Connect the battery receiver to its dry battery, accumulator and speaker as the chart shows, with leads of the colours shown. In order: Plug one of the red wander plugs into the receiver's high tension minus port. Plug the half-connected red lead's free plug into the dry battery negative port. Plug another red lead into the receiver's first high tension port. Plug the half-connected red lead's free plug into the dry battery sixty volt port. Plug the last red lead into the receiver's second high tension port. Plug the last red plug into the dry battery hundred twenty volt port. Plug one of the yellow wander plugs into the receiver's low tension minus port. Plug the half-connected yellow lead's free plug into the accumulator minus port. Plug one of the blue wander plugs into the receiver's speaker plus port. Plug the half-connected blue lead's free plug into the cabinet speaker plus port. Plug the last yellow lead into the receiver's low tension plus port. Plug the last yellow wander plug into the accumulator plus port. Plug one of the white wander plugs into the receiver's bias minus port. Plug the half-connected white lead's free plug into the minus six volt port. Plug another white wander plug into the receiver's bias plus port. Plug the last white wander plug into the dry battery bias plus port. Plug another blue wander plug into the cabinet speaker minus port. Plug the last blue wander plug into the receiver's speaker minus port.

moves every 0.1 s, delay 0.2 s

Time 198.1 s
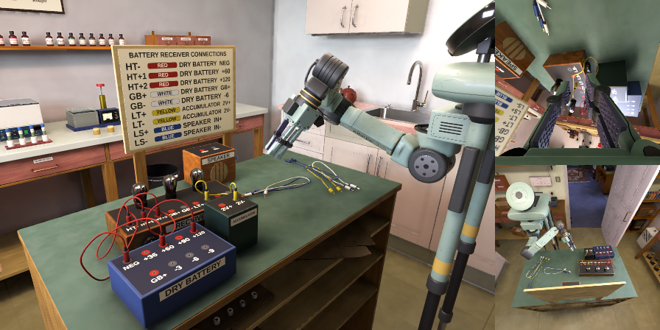C520 R522566469447585501542527413025e585552548

R516516557510482491500e543505533
R516516557509482492500e540510528
R516517559509480492500e543510526
R516517558508480492500e542508521
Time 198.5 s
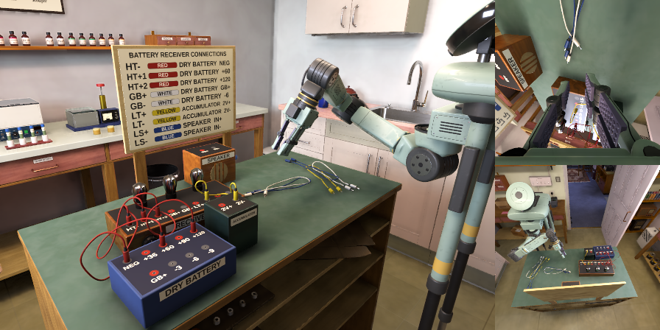C520 R530574498459591501570532437025e604556563

R516516556507481492500e542504517
R516517556507480492500e537507514
R516517558507479492500e537504511
R516518557506479492500e533504508
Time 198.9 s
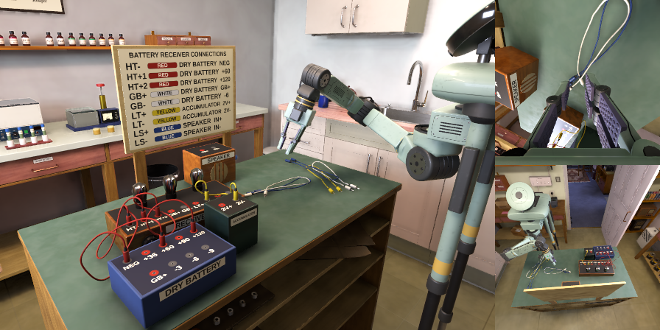C520 R536580520469595500587529461025e622559572

R516519558506479492500e529504506
R516520557505479492500e526502504
R516520556504479492500e521503503
R516521556504479492500e519498501
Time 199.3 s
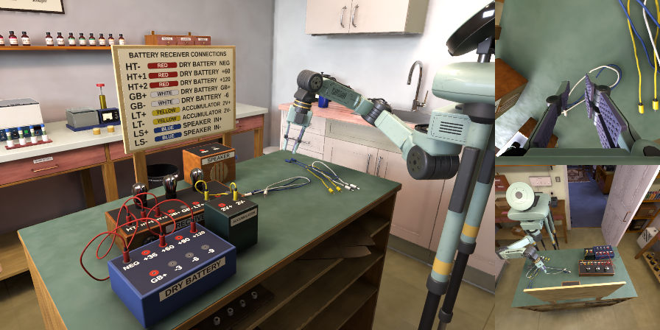C520 R543588545480598500598520492025e635561575

R515522554503479493500e514498500
R515522554503479493500e509507502
R513520546502482494500e505503501
R510519537501485495500e503494499
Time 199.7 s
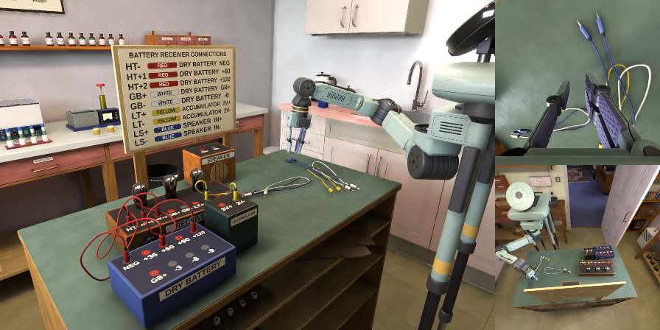C520 R550598570492600499597508525025e642563575

R507519526501488496500e502497499
R504517515501492497500
R501510507501496498500
hold
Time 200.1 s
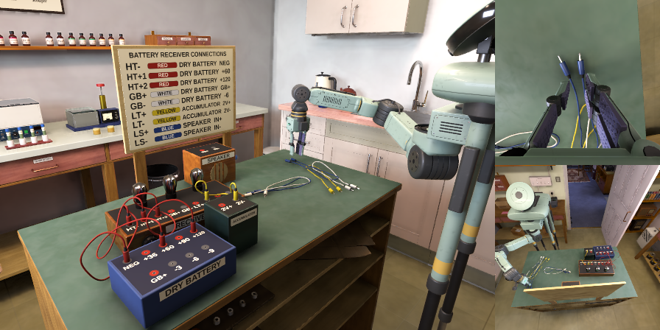C520 R554607585500600499589501545025e643563575

hold
hold
hold
hold
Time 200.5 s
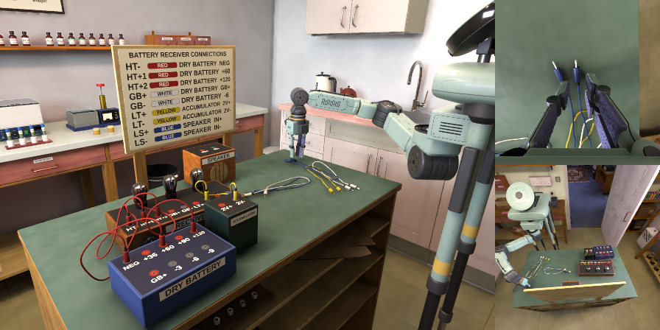C520 R554608586500600499589500546025e642563575

R501505500501492501490
R502509501501486501500
R502511501500491500500
R500511500500497500500
R500508500
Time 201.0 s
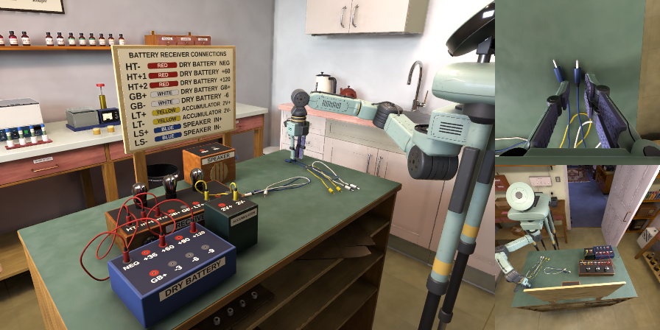C520 R555611586500600500582500557015e643566576

R500505500
hold
R500501500
hold
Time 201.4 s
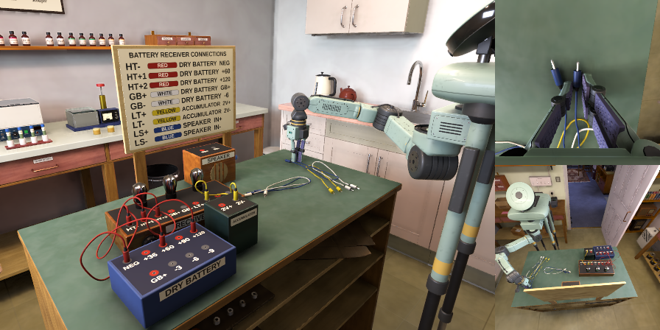C520 R554614586500600501582500557015e643567576

hold
R500501500500500500485
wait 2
R500500500
hold
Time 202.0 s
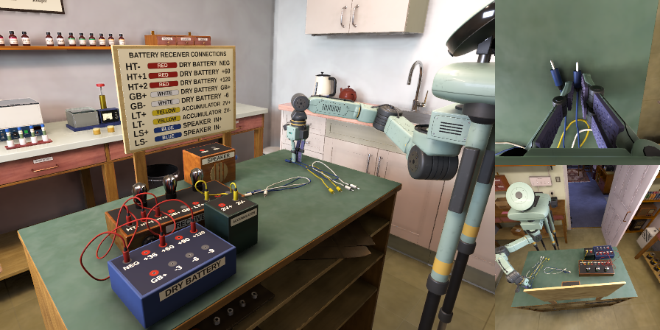C520 R555614586500600501582500557011e644567576

hold
hold
hold
R501488499500504501500
R503475497500508503500e507484497
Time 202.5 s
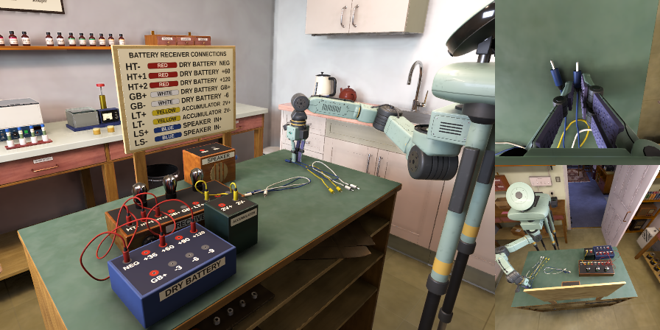C520 R555614586500600501582500557010e644567576

R507464493501517505500
R512457489502525508500
R515453487501531510500
R517451485499534512500e531477490
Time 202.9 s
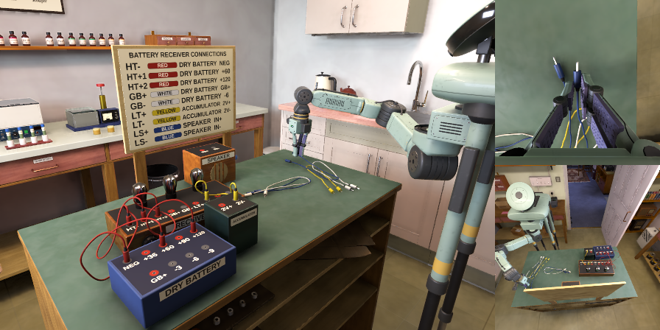C520 R557602584494600503591505541010e650560575

R516452484498534512500e532475487
R517452484497535513500e532476485
R517450484495535514500e532478483
R517451484494534515500e529483484
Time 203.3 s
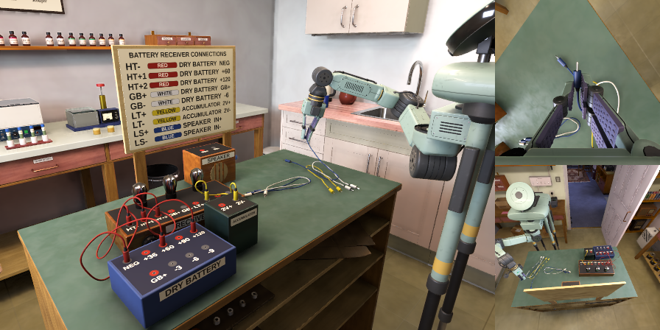C520 R565578576477597510596525485010e664549569

R517454484493532518500e528500491
R517458486494529522500
R516459487494527525500
R516459486492525526500
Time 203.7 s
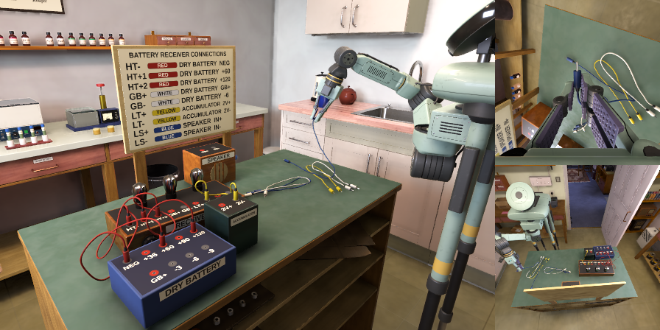C520 R572558569457589518568545441010e678547564

R515461486490523527500e535509483
R515461487489522528500e535509481
R515460486487520529500e531512483
R515461486486518529500e528515485
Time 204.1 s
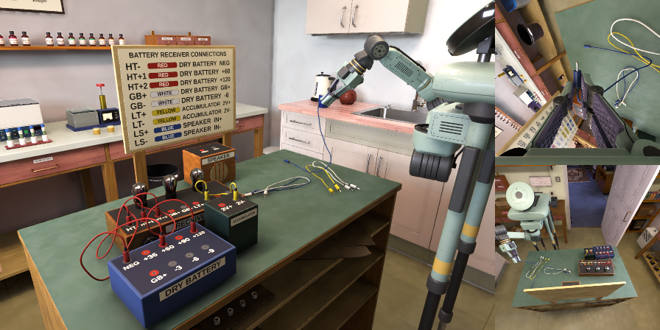C520 R578542564435571527526553420010e694550556

R515461487484517530500e526515484
R515461487483514530500e523515485
R514461487483511530500e521515486
R515459486483509531500e519514486
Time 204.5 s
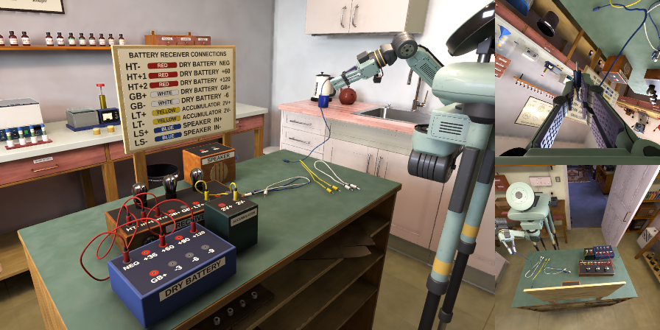C520 R586523557416542535478531408010e705556549

R516453484489505528500e515510488
R517445482495503524500e508501491
R510442484498501515500e498482494
R498443488500500506500e489464496
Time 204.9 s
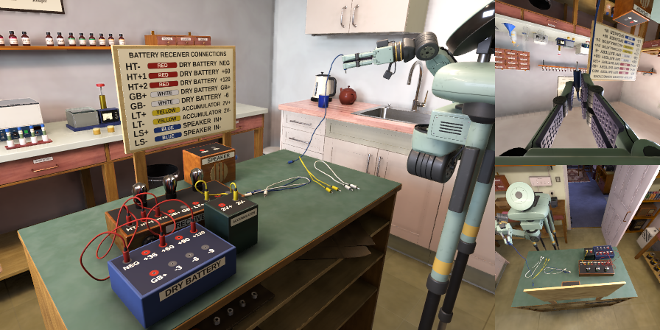C520 R592505551408514538462504407010e712559543

R480458496501500502500e482461499
R465477504e477468505
R458490510e467480520
R458497511e460490530
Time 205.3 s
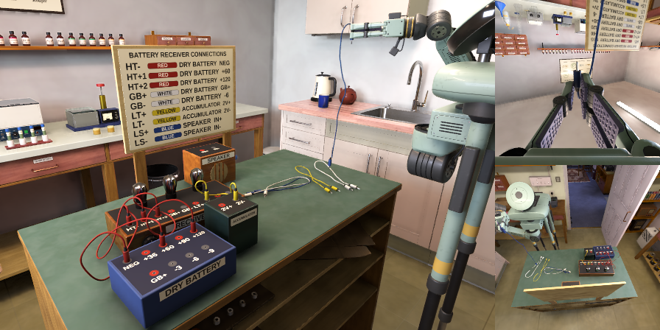C520 R586483548408505538462499408010e704543543

R459501512e461494528
R461502511e463495523
R476501506e476498514
hold
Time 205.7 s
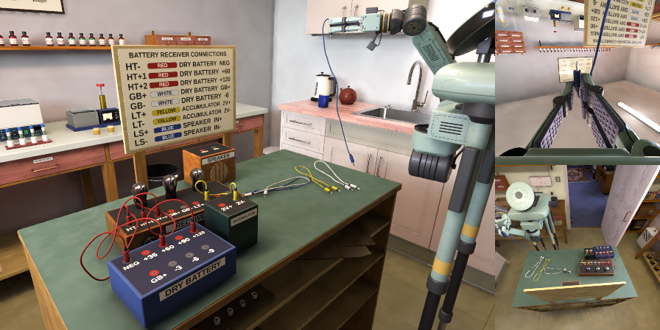C520 R570482552408505538462500408010e687539555

hold
R501500500
hold
hold
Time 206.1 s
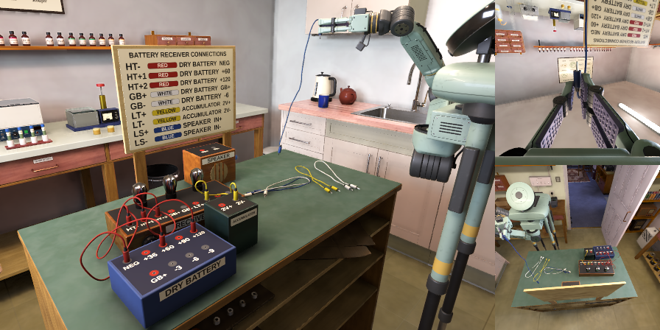C520 R566482553408505538462500408010e685539556

hold
hold
hold
hold
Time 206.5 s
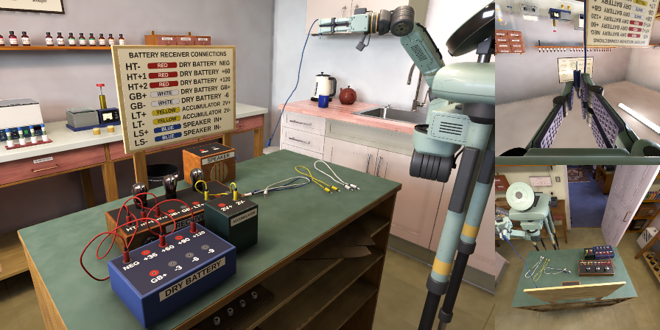C520 R566482553408505538462500408010e685539556

hold
hold
hold
hold
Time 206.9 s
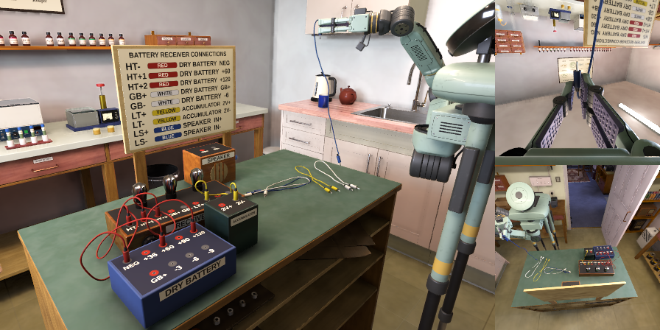C520 R566482553408505538462500408010e685539556

hold
hold
hold
hold
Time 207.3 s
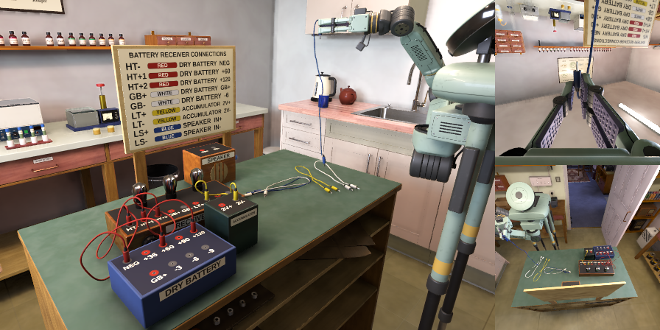C520 R566482553408505538462500408010e685539556

hold
hold
hold
hold
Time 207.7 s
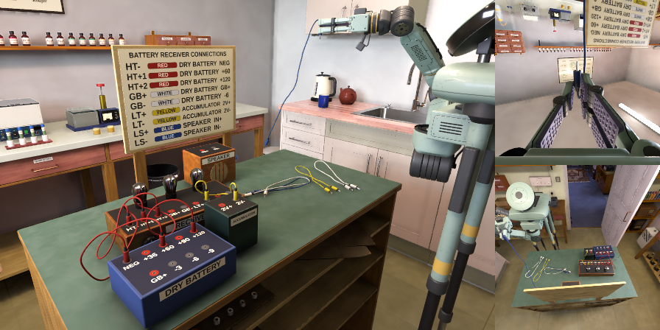C520 R566482553408505538462500408010e685539556

hold
hold
hold
hold
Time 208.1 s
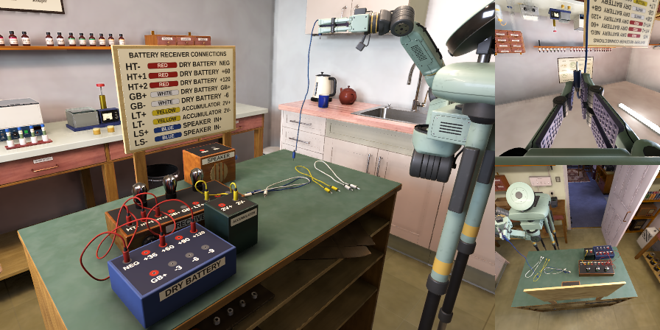C520 R566482553408505538462500408010e685539556

hold
hold
hold
hold
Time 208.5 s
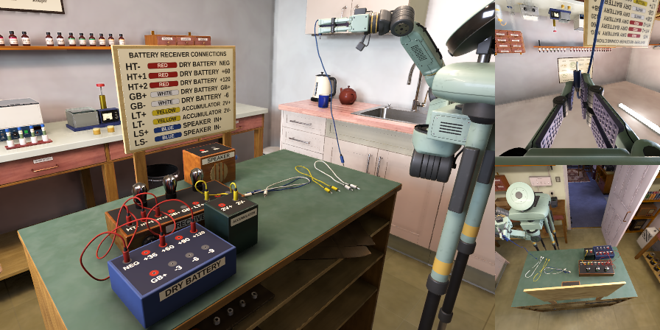C520 R566482553408505538462500408010e685539556

hold
hold
hold
hold
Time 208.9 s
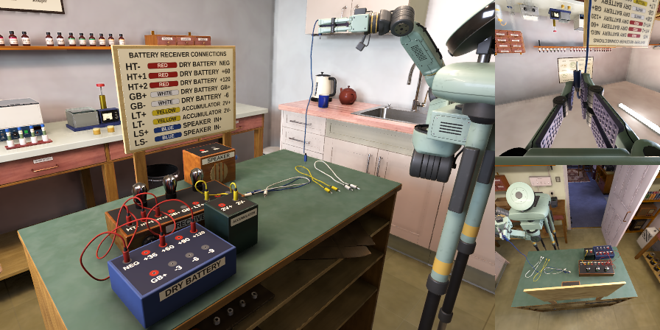C520 R566482553408505538462500408010e685539556

hold
hold
R489501506
R476502512
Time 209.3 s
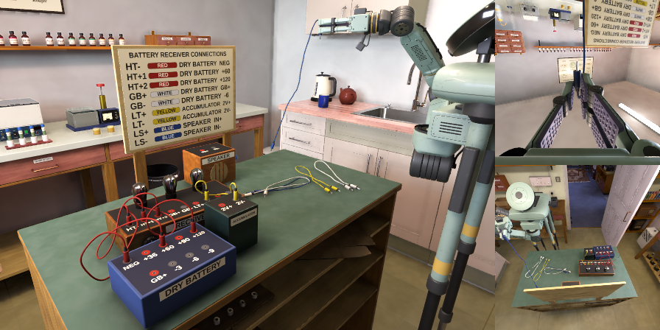C520 R566482553408505538462500408010e685539556

R463503518e466502518
R455503522e449509527
R447504527500500500500e439512527
R444507526499500499500e441509519
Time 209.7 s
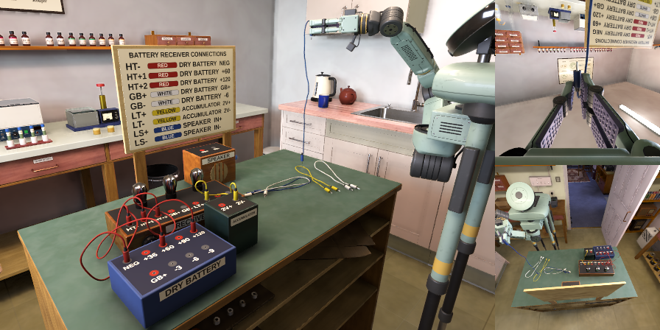C520 R554483559408505538462500408010e671540563

R447513508498500496500e445505511
R452520488498500493500e444503506
R461527469497501493500e452502501
R468532457497501493500e455504499
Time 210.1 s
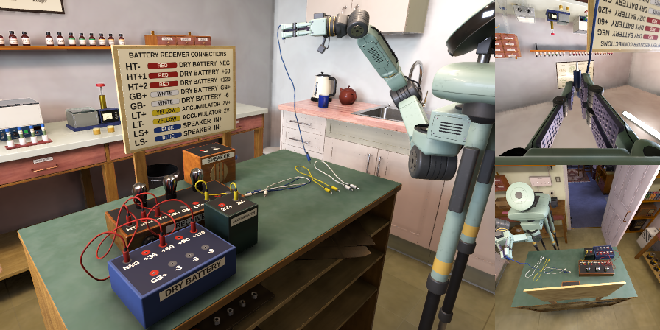C520 R531487565408511537462499407010e645543569

R473534452497500493500e455504496
R473536451497500492500e453504493
R473535453497500492500e458500490
R472535453497499492500e454503487
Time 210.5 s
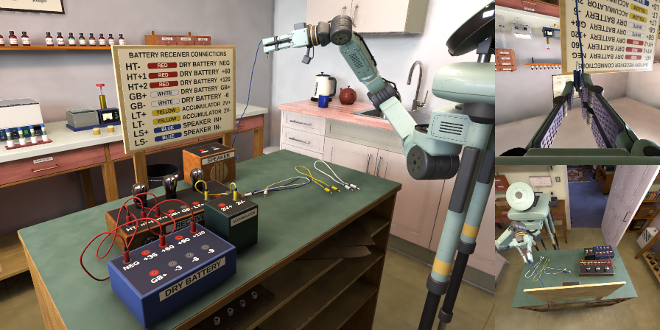C520 R515504544410524537462500408010e625545567

R472536451497499493500e454503484
R473536453497500493500
R474535453497500493500
R473534454497500493500e455507475
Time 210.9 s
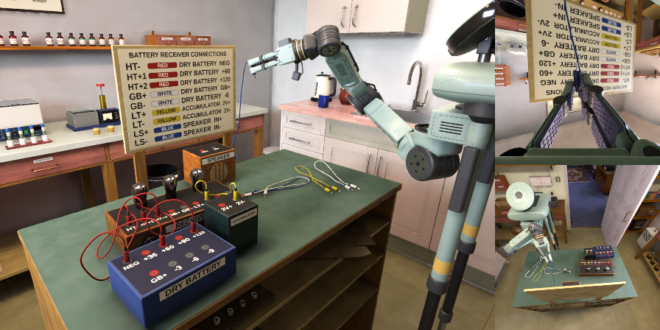C520 R504518525413534536462500408010e606545560

R472536452497499492500e453512472
R471538452497499492500e458508469
R473536453497500493500e464504468
R473536452496500493500e466505466
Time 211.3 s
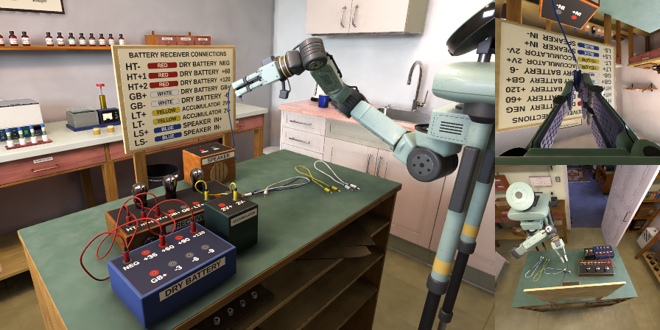C520 R492533505418545534462500407010e587547548

R473536453496499493500e468507464
R472537453497499493500e469509462
R473535454497499493500e471510460
R474537455497499493500e473513459
